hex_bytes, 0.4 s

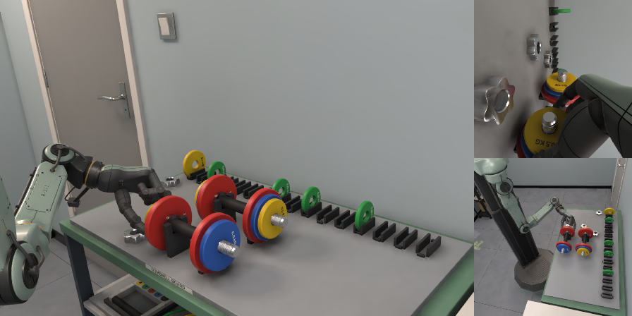R -216 466 964, 61 59 -53, 70 -8 71, 55, tips 20 6 149, 21 105 150, 8 54 76, -13 51 68. Base. Camera 554, -3 33 94, 100 8 0

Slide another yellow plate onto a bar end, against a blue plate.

80080080080080080079B7F87277FE7EC8D6801800800800800800800800800800
